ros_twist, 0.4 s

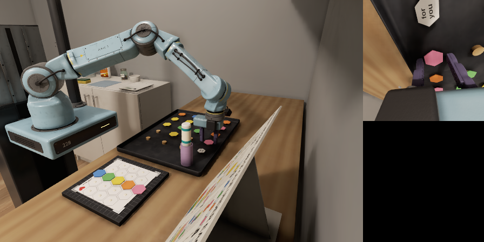R 643 237 806, 1 1 -100, -100 -1 -1, 43. Base. Camera 883 -437 1184, -45 80 -39, 88 48 -2

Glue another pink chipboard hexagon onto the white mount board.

twist: {linear: {x: -0.004, y: 0.000, z: 0.000}, angular: {x: 0.00, y: 0.00, z: -0.02}}
gripper: {position: 0.043}
cmd_vel: {linear: {x: 0.000, y: 0.000}, angular: {z: 0.000}}
